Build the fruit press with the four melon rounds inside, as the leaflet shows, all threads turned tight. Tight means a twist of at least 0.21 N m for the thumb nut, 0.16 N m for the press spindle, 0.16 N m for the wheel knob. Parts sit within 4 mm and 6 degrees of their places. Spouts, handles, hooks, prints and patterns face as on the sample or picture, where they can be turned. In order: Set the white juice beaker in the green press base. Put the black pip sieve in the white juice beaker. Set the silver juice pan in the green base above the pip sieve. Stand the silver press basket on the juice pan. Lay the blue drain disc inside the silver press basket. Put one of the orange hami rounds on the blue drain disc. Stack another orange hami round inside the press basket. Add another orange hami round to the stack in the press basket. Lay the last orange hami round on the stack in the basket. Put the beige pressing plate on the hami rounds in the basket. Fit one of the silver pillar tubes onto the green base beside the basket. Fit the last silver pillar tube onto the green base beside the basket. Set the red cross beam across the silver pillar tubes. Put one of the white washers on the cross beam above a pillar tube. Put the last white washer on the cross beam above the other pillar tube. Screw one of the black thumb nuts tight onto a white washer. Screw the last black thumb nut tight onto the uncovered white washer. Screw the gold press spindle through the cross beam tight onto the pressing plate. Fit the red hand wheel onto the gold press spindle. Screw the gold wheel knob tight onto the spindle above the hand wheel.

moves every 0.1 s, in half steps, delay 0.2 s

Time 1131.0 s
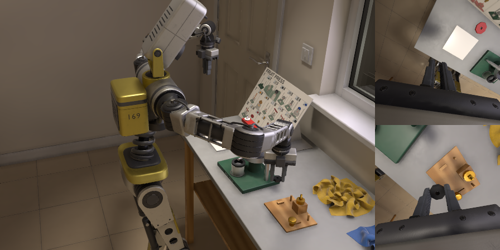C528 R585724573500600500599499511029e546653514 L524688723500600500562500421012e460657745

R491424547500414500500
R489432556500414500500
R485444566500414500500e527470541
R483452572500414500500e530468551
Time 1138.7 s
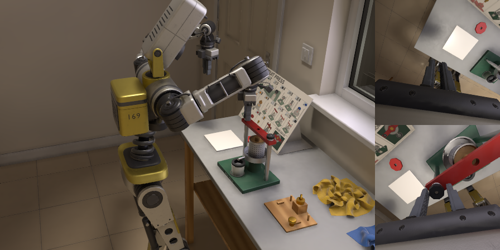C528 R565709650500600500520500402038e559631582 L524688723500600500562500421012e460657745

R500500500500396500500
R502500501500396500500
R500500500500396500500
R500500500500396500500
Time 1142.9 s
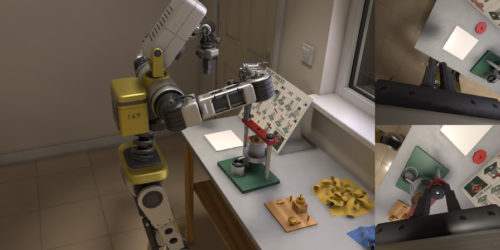C528 R565709651500600500548500588029e564642579 L524688723500600500562500421012e460657745

R501500496500606500500
R501500496500604500500
R500500497500604500500
R498500496499604502500
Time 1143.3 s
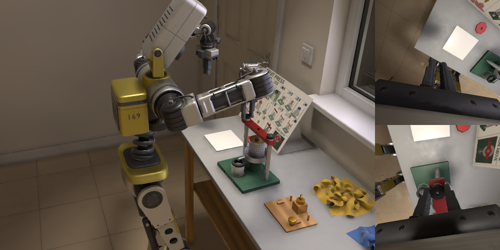C528 R565709651500600501596499527029e562638580 L524688723500600500562500421012e460657745

R498500496499606502500e492480504
R498500496500606503500
R498500496500604503500
R498500496502604501500e488476506
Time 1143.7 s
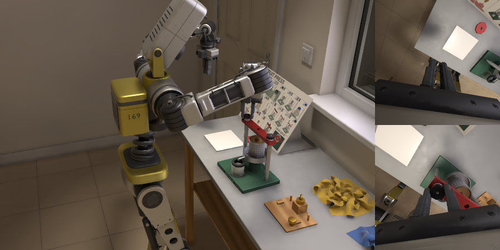C528 R565709651501600500581500442029e561634581 L524688723500600500562500421012e460657745

R498500496502604501500
R497500498502604501500
R497500498502604501500
R497500498502606501500
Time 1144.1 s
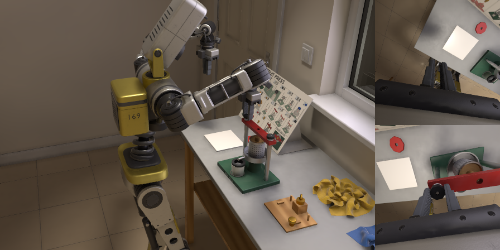C528 R565709651501600500516500401029e558630583 L524688723500600500562500421012e460657745

R497500498502606501500
R497500498502604501500
R497500498502604501500e481472513
R498500499502596501510
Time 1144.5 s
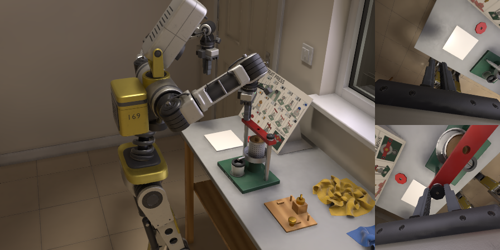C528 R565709651500600500449500414029e555625585 L524688723500600500562500421012e460657745

R498500499500560500509
hold
R500500500500504500500
R499500502500492500500
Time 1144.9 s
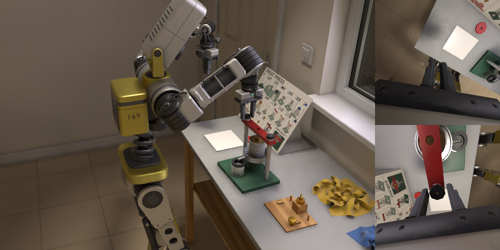C528 R565709650500600500411500455038e552621587 L524688723500600500562500421012e460657745

R499500502500454500500
R500502500500416500500
R501500498500398500500
R500500500500394500500
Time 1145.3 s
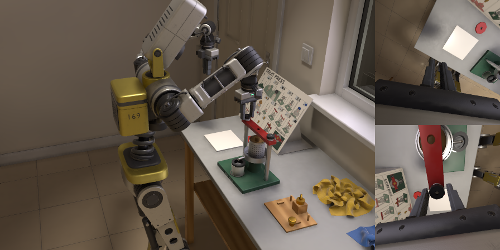C528 R565709651500600500424500435038e554624586 L524688723500600500562500421012e460657745

R500500500500394500500
R500500500500394500500
R500500500500394500500
R500500500501394498500
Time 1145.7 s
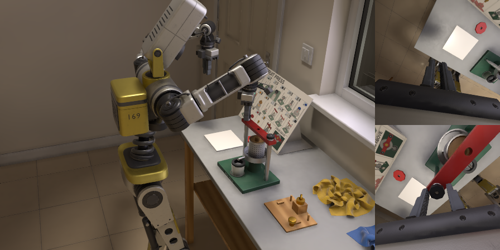C528 R565709651500600500503500400038e558629583 L524688723500600500562500421012e460657745

R500500500501394498500e509516491
R500500500500394500500
R500500500500394500500
R501502498500394500500
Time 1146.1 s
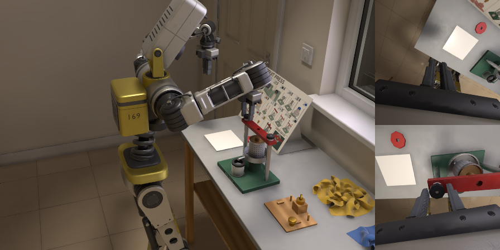C528 R565709650500600501567500426038e561634581 L524688723500600500562500421012e460657745

R500502500500394500500
R500500500500394500500e504510498
R500500500500394497500
R499498502501394498500
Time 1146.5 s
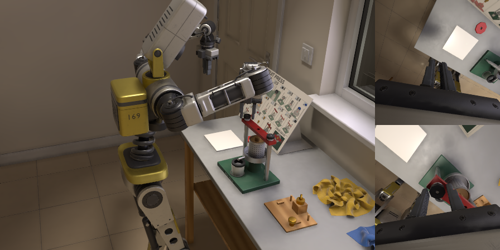C528 R565709650500600500600500508038e562638580 L524688723500600500562500421012e460657745

R500500500500394500500
R500500500500394500500
R500500500498394499500
R500502500498394499500
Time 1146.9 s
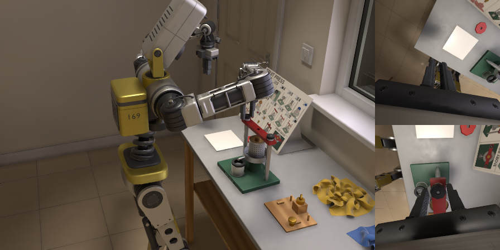C528 R565709650500600501571500570038e564642579 L524688723500600500562500421012e460657745

R502500501500394500500
R500500500500396500500e502508497
R500500500500394500500
R500500500500400500500
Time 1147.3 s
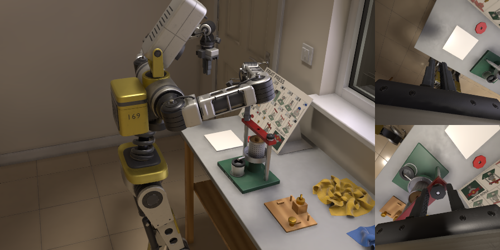C528 R565709651500600500499500600038e564645579 L524688723500600500562500421012e460657745

R500500500500440500500
R500500500500480500500
hold
hold
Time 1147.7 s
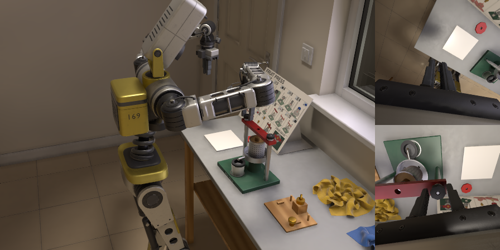C528 R565709650500600501444499583038e565647578 L524688723500600500562500421012e460657745

R500500500500500500462
hold
hold
hold
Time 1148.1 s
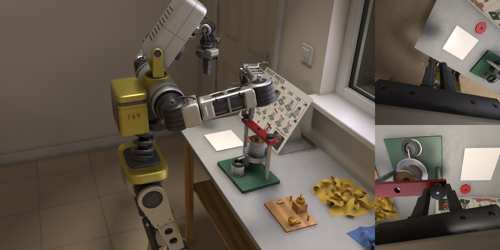C528 R565709651500600501444499583029e565647578 L524688723500600500562500421012e460657745

R501500498498508499500
R501500498500546500500
R501500498500586500500
R501500498500604500500e496482502
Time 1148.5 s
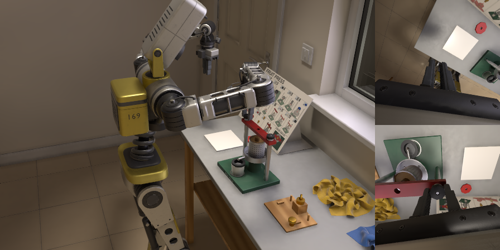C528 R565709651500600501465499594029e565646578 L524688723500600500562500421012e460657745

R500500497500610500500
R500500497500610500500
R500500497500610500500
R500500497499610502500e495484504
